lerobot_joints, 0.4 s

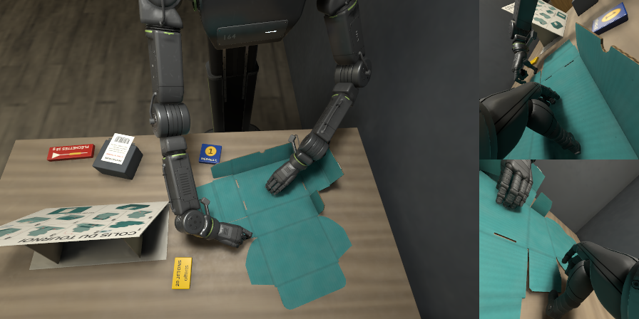R joints 36 12 -21 36 83 -57 -93, 581 -134 14, 13 27 -96, 40 87 29, 33, tips 10 7 92, 13 70 91, 5 36 63, -8 34 56, -18 33 50. L joints 22 31 -57 91 53 -44 -28, 423 53 13, 2 -2 -100, -39 92 -3, 79, tips 13 7 104, 18 -86 105, 4 -84 105, -10 -86 102, -24 -85 87. Torso joints 851. Base. Camera 675 -186 829, -41 13 -90, 23 97 4
{"right_j1.pos": 36.0, "right_j2.pos": 12.2, "right_j3.pos": -20.6, "right_j4.pos": 35.7, "right_j5.pos": 83.1, "right_j6.pos": -56.7, "right_j7.pos": -93.1, "right_grip.pos": 41, "right_thumb_x.pos": 10.0, "right_thumb_y.pos": 7.2, "right_thumb_z.pos": 92.1, "right_index_x.pos": 12.8, "right_index_y.pos": 69.8, "right_index_z.pos": 91.3, "right_middle_x.pos": 5.1, "right_middle_y.pos": 36.4, "right_middle_z.pos": 62.6, "right_ring_x.pos": -8.5, "right_ring_y.pos": 33.9, "right_ring_z.pos": 55.7, "right_little_x.pos": -17.5, "right_little_y.pos": 32.9, "right_little_z.pos": 50.0, "left_j1.pos": 22.2, "left_j2.pos": 31.0, "left_j3.pos": -56.5, "left_j4.pos": 90.7, "left_j5.pos": 52.9, "left_j6.pos": -43.6, "left_j7.pos": -28.3, "left_grip.pos": 99, "left_thumb_x.pos": 12.9, "left_thumb_y.pos": 7.2, "left_thumb_z.pos": 104.3, "left_index_x.pos": 17.8, "left_index_y.pos": -85.8, "left_index_z.pos": 105.1, "left_middle_x.pos": 3.6, "left_middle_y.pos": -84.0, "left_middle_z.pos": 105.3, "left_ring_x.pos": -10.4, "left_ring_y.pos": -86.0, "left_ring_z.pos": 102.3, "left_little_x.pos": -23.8, "left_little_y.pos": -85.0, "left_little_z.pos": 87.3, "t1.pos": 850.9, "forward.pos": 0.0, "left.pos": 0.0, "turn_left.pos": 0.0}

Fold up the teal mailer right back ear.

{"right_j1.pos": 33.2, "right_j2.pos": 12.7, "right_j3.pos": -17.8, "right_j4.pos": 40.8, "right_j5.pos": 86.6, "right_j6.pos": -58.2, "right_j7.pos": -93.9, "right_grip.pos": 19, "right_thumb_x.pos": 17.0, "right_thumb_y.pos": 14.4, "right_thumb_z.pos": 89.0, "right_index_x.pos": 12.7, "right_index_y.pos": 69.8, "right_index_z.pos": 91.6, "right_middle_x.pos": 5.1, "right_middle_y.pos": 36.4, "right_middle_z.pos": 62.8, "right_ring_x.pos": -8.6, "right_ring_y.pos": 33.1, "right_ring_z.pos": 55.2, "right_little_x.pos": -18.0, "right_little_y.pos": 32.9, "right_little_z.pos": 50.0, "left_j1.pos": 22.7, "left_j2.pos": 29.7, "left_j3.pos": -57.3, "left_j4.pos": 88.2, "left_j5.pos": 52.6, "left_j6.pos": -44.5, "left_j7.pos": -28.4, "left_grip.pos": 99, "left_thumb_x.pos": 15.8, "left_thumb_y.pos": 4.3, "left_thumb_z.pos": 105.3, "left_index_x.pos": 17.8, "left_index_y.pos": -85.3, "left_index_z.pos": 104.5, "left_middle_x.pos": 1.6, "left_middle_y.pos": -98.4, "left_middle_z.pos": 104.8, "left_ring_x.pos": -10.4, "left_ring_y.pos": -86.1, "left_ring_z.pos": 102.3, "left_little_x.pos": -23.8, "left_little_y.pos": -85.0, "left_little_z.pos": 87.3, "t1.pos": 849.9, "forward.pos": -0.1, "left.pos": 0.0, "turn_left.pos": 0.0}
